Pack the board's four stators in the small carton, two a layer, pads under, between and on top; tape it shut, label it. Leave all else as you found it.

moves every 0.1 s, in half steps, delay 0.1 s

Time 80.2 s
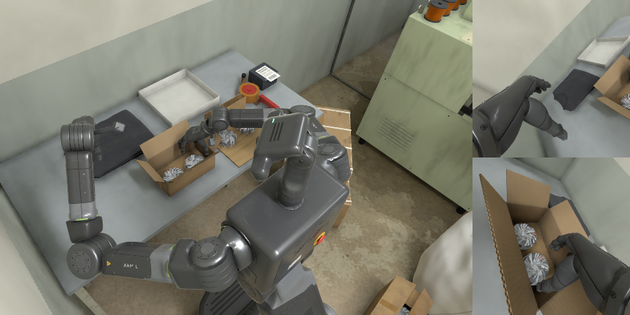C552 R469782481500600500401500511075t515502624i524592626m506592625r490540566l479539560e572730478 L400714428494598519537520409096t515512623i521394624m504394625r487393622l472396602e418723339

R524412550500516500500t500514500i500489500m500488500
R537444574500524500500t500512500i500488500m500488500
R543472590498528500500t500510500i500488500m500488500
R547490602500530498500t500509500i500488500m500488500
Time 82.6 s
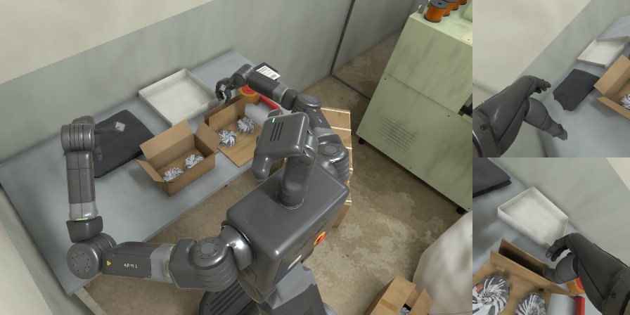C552 R498779549500600500433500574019t515530624i524564625m506564625r490540566l478539560e573724480 L400714428494598519537520409096t515512623i521394624m504394625r487393622l472396602e418723339

R502522498
hold
hold
Rt500503500i500498500m500497500
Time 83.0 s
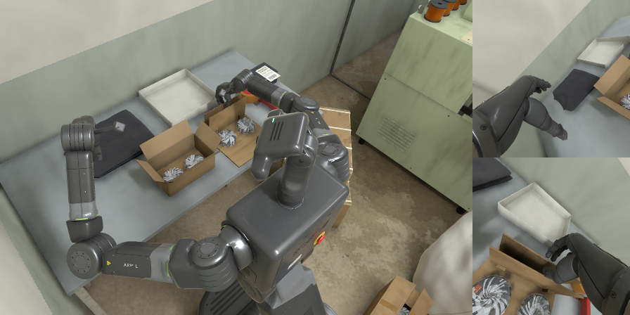C552 R499783550500600500433500574019t515530624i524564625m506564625r490540566l478539560e573726479 L400714428494598519537520409096t515512623i521394624m504394625r487393622l472396602e418723339

Rt500505500i500496500m500495500
Rt500505500i500496500m500495500
Rt500505500i500495500m500495500
Rt500505500i500495500m500495500
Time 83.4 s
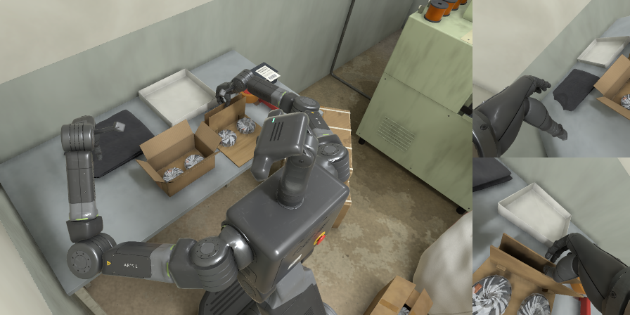C552 R499783550500600500433500574010t515534625i524560625m506559625r490540566l478539560e573726479 L400714428494598519537520409096t515512623i521394624m504394625r487393622l472396602e418723339

Rt500505500i500495500m500495500
Rt500505500i500495500m500495500
Rt500505500i500495500m500495500
Rt500503499i500499500m500498499
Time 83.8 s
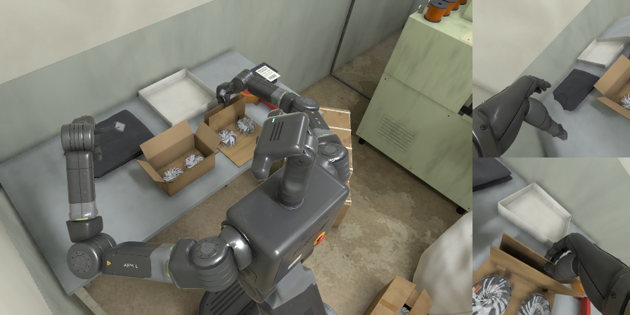C552 R499783550500600500433500574001t515538625i524554626m506554626r490540566l478539560e573725479 L400714428494598519537520409096t515512623i521394624m504394625r487393622l472396602e418723339

Rt500508496i499498498m500497497r500500499l501501498
Rt501513495i498496498m500495496r500500497
Rt501514495i499495498m500494497l501500497
Rt501512496i499495498r500500497l501500497
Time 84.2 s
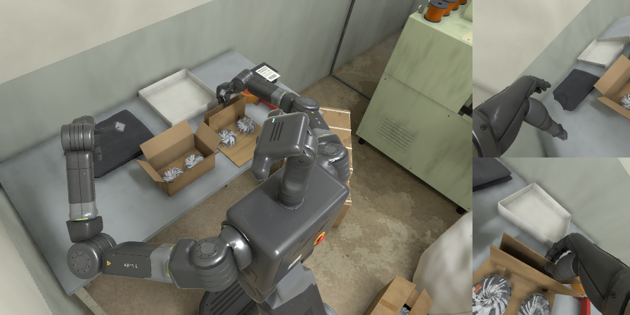C552 R499783550500600500433500574000t515540624i523554625m507554625r490540564l479539558e573726479 L400714428494598519537520409096t515512623i521394624m504394625r487393622l472396602e418723339

Rm499493497r500500497
Rr500500497l500500498
Rr500500497l500500498
hold
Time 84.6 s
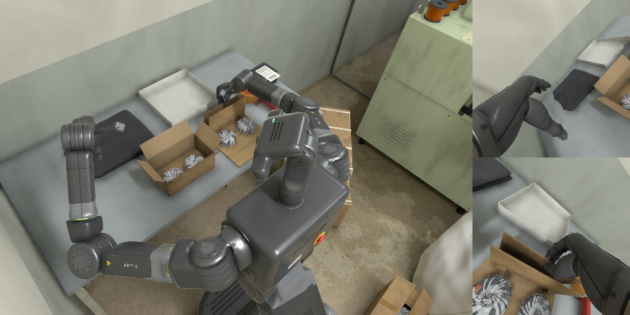C552 R498783549500600500433500574000t515540624i524554625m506554625r490540560l479539554e573726479 L400714428494598519537520409096t515512623i521394624m504394625r487393622l472396602e418723339

Rr500501497l500501498
R500480498
R500452498e506474508
R500418498r500501498l500501498
R502394498
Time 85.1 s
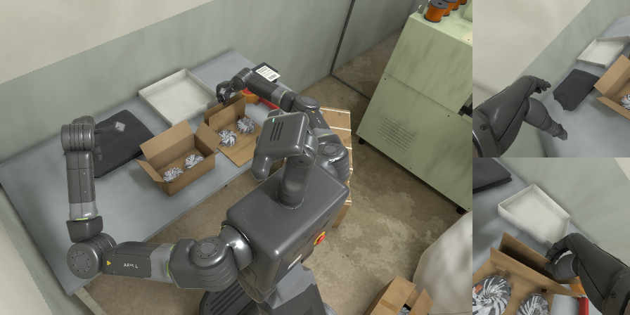C552 R498777550500600500433500574000t515540624i524554625m506554625r490541557l479540553e574721481 L400714428494598519537520409096t515512623i521394624m504394625r487393622l472396602e418723339

R500380496
R500378494r499502499
R490386482496500496500
R474396464492500494500
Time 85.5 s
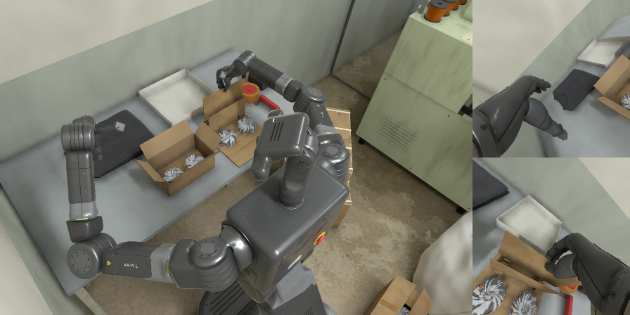C552 R498755549500600500433500575000t515540624i524554625m506553625r490543556l478541551e575712482 L400714428494598519537520409096t515512623i521394624m504394625r487393622l472396602e418723339

R456422442488498490500
R443452422486500486500e452464498
R433480409482500482500
R431498405482500482500
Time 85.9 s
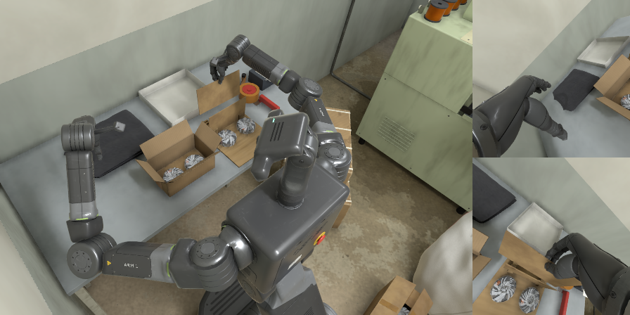C552 R490741537508599491434512574000t515540624i524554625m506553625r490543556l478541551e566705482 L400714428494598519537520409096t515512623i521394624m504394625r487393622l472396602e418723339

R431508405480500484500
R433510405480500484500
R433510405480500484500
R433508405482500482500
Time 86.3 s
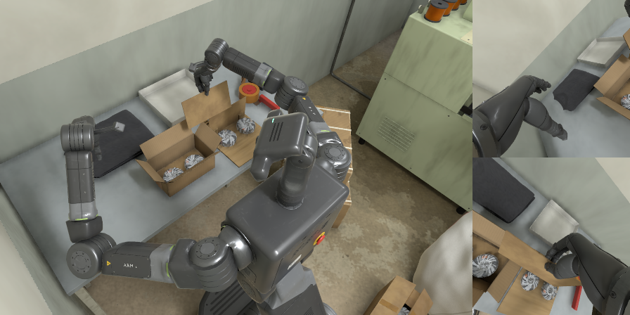C552 R476743517519596478436529571000t515540624i524554625m506553625r490543556l478541551e552705479 L400714428494598519537520409096t515512623i521394624m504394625r487393622l472396602e418723339

R433508405480500482500e412490463
R431510403480500482500e408486455
R433510407482500484500
R433510405482500484500
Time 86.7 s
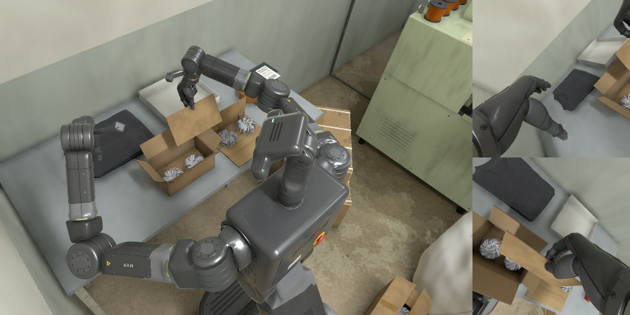C552 R463745498531589466441546566000t515540624i524554625m506553625r490543556l478541551e534703470 L399714428494598519537520409096t515512623i521394624m504394625r487393622l472396602e418723339

R443508416482500486500
R453506430486500488500
R472504456492500492500
R490500480
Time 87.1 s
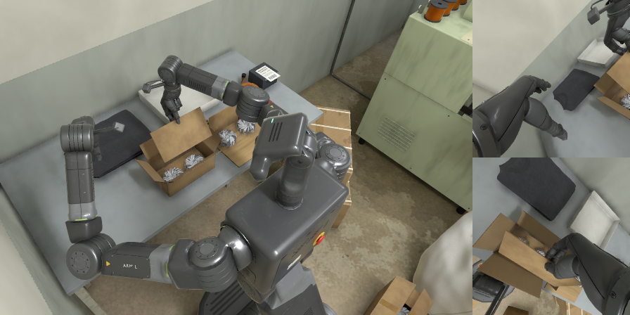C552 R452747482539581457446558561000t515540624i524554625m506553625r490543556l478541551e519701458 L399714428494598519537520409096t515512623i521394624m504394625r487393622l472396602e418723339

R502498496
hold
hold
hold
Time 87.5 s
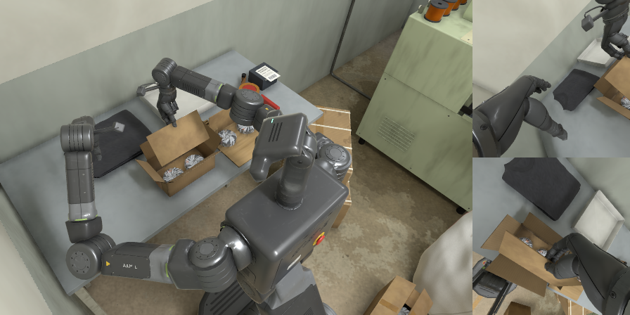C552 R451747481540581456446559560000t515540624i524554625m506553625r490543556l478541551e518700457 L400714428494598519537520409096t515512623i521394624m504394625r487393622l472396602e418723339

hold
hold
R506498498
R508498498
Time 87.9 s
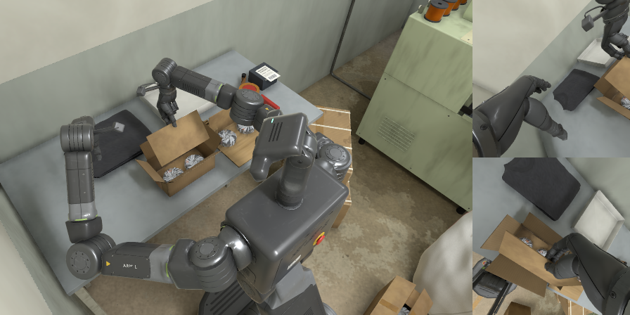C552 R451747480540581456446559560000t515540624i524554625m506553625r490543556l478541551e518701457 L399714428495598520537520409096t515512623i521394624m504394625r487393622l472396602e418723339

hold
hold
hold
R506522496498498502500
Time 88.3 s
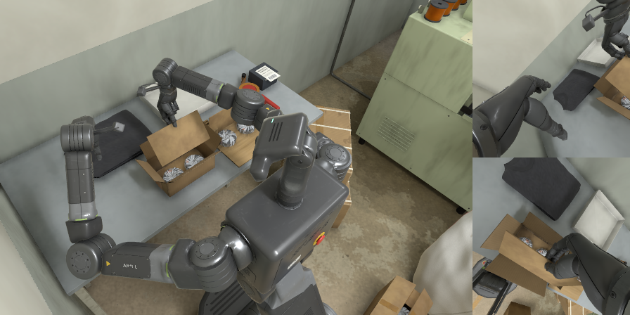C552 R452747480540581456446559560000t515540624i524554625m506553625r490543556l478541551e519701458 L399714428494598519537520409096t515512623i521394624m504394625r487393622l472396602e418723339

R508548496498496504500
R512574496496496504500
R512580494496496504500
R512584492498496502500
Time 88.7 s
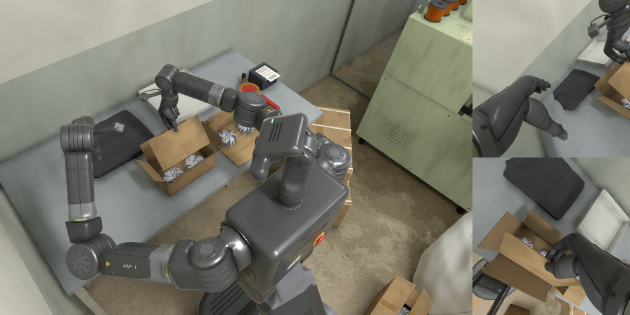C552 R452757480539581456444559558000t515540624i524554625m506553625r490543556l478541551e522709461 L399714428494598519537520409096t515512623i521394624m504394625r487393622l472396602e418723339

R510580492
R510574492e506536498
R510564490e506530498
R510550492e504520500
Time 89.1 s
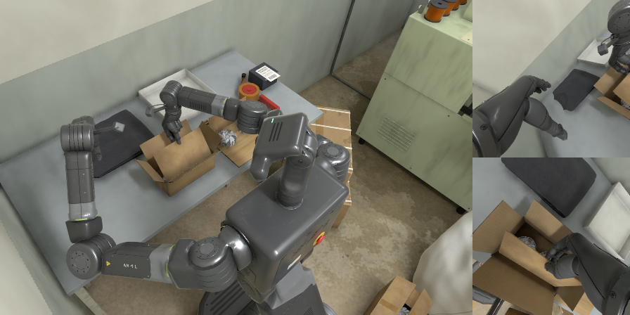C552 R454773478539581456443559557000t515540624i524554625m506553625r490543556l478541551e524717461 L399714428494598520537520409096t515512623i521394624m504394625r487393622l472396602e418723339

R508536496t501509497i499496499m499495497e502518496
R506518498t500503499i500499499m500498499
R504504498t500499500i500501500m500501500
Rt500499500i500501500
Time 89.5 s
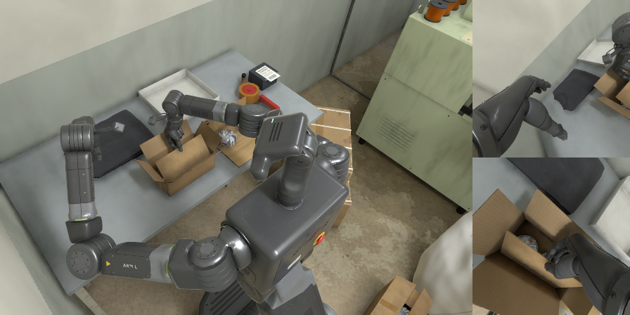C552 R455780477539581456443559557000t515539624i524555625m506554625r490543556l478541551e525720461 L399714428494598519537520409096t515512623i521394624m504394625r487393622l472396602e418723339

R504498500t500498500i500502500m500502500
Rt500498500i500502500m500503500
Rt500495500i500506500m500507500r500499501l500499501
Rt500492500i500507500m500509500r500499502l501498503
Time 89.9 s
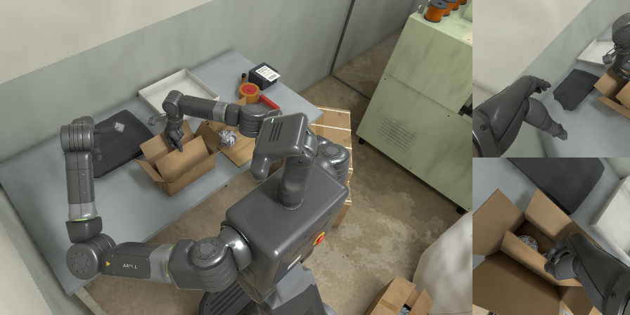C552 R455780477539581456443559557005t515537624i524557625m506557625r490543556l478541551e525720461 L399714428494598519537520409096t515512623i521394624m504394625r487393622l472396602e418723339

Ri500506500r500498506l501498505
Rm500503500r500499504
Rr500499506
Rr500499505l500500502
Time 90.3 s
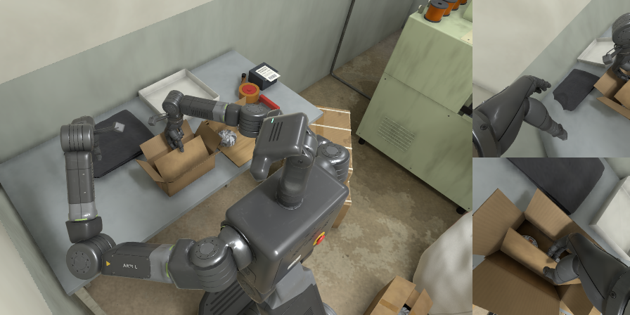C552 R455780477539581456443559557019t515530624i524564625m506564625r490541561l479539556e525720461 L399714428494598519537520409096t515512623i521394624m504394625r487393622l472396602e418723339

Rt500497500i500502500m500502500
R502500500508502506500t500492500i500508500m500508500r500500502l500500502
R502504502516504512500t500490500i500510500m500510500
R504508502524504518500l501500502
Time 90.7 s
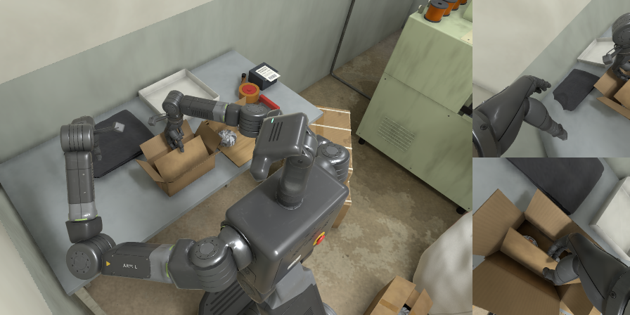C552 R454780478537583459442556559030t515525624i524569625m506569625r490540566l478539558e528721463 L399714428495598520537520409096t515512623i521394624m504394625r487393622l472396602e418723339

R502508502526504520500
R502506500522504518500
R502504498516504514500
R502502500510502508500
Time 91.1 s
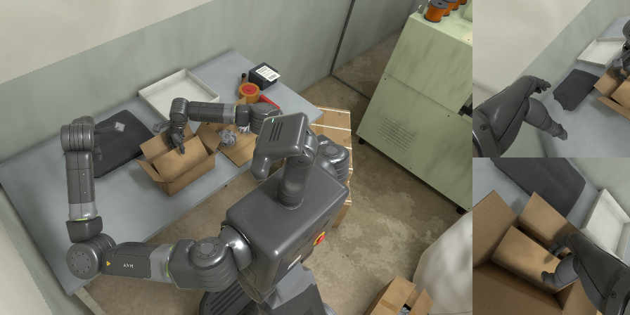C552 R454783479525593472438538569040t515519624i524575625m506575625r490540566l479539559e537724468 L400714428494598520537520409096t515512623i521394624m504394625r487393622l472396602e418723339

hold
R502498500
hold
hold
hold
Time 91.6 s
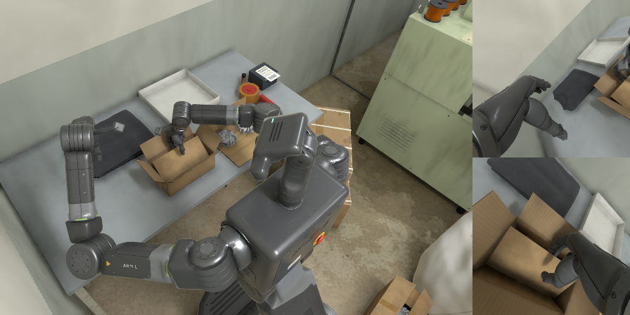C552 R454783479523594474437534570040t515519624i524575625m506575625r490540566l479539559e538725469 L399714428494598519537520409096t515512623i521394624m504394625r487393622l472396602e418723339

hold
R502496500
R502496502
hold
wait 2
